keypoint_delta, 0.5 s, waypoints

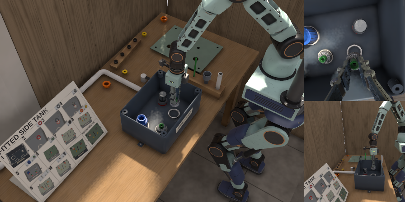R 95 1191 986, 0 100 0, 48 0 88, 20. Base. Camera 1324, -1 78 63, 100 1 0

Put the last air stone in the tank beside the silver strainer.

R502529502507500515489500482
